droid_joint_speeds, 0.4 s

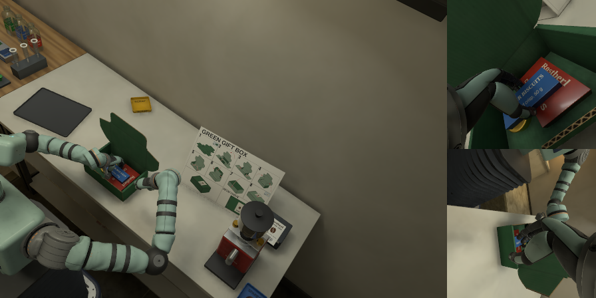R joints 47 59 -26 100 137 -102 -55, 466 -210 1021, 33 17 -93, -52 85 -3, 30, tips 12 18 104, 18 61 106, 4 61 105. L joints 57 22 -58 97 56 -109 106, 500 -1 899, 0 0 -100, -100 1 0, 45, tips 13 -10 105, 18 -67 106, 3 -67 105. Torso joints 280. Base. Camera -137 -732 2316, 59 24 -77, 57 -80 19

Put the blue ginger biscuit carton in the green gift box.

[0.00, 0.00, 0.00, 0.00, 0.00, 0.00, 0.00, 0.62, 0.000, 0.000, 0.000, 0.000, 0.000, 0.000, 0.000, 0.000, 0.000, 0.00, 0.00, 0.00, 0.00, 0.00, 0.00, 0.00, 0.00, -0.002, 0.066, -0.002, -0.001, -0.058, -0.002, 0.000, -0.055, 0.001, 0.000, 0.000, 0.000, 0.000]
